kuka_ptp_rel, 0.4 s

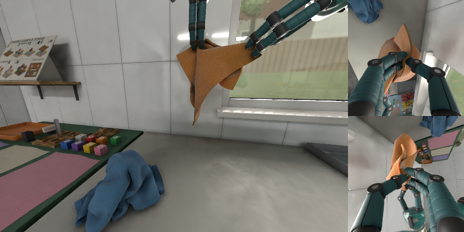R joints 64 47 -14 105 86 -77 -99, 523 -76 1160, 35 76 -55, -91 42 0, 0, tips 0 -4 142, 12 5 144, -12 7 145. L joints 117 35 -68 57 -89 100 48, 590 57 1196, 26 0 -97, 97 0 26, 0, tips 0 6 142, 12 -5 144, -12 -9 145. Torso joints 478. Base. Head 15 15. Camera 198 24 1081, 93 25 -26, 26 -97 0

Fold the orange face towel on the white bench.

R: PTP_REL {A1 1.73, A2 0.15, A3 0.11, A4 -0.69, A5 0.58, A6 -0.83, A7 0.69}
L: PTP_REL {A1 1.28, A2 -0.62, A3 0.14, A4 -2.29, A5 0.21, A6 0.94, A7 -1.26}
L: SET_thumb({thumb_x 0.0, thumb_y 12.5, thumb_z 7.2})
L: SET_index({index_x 0.0, index_y -10.9, index_z 4.3})
L: SET_middle({middle_x 0.0, middle_y -11.6, middle_z 5.1})
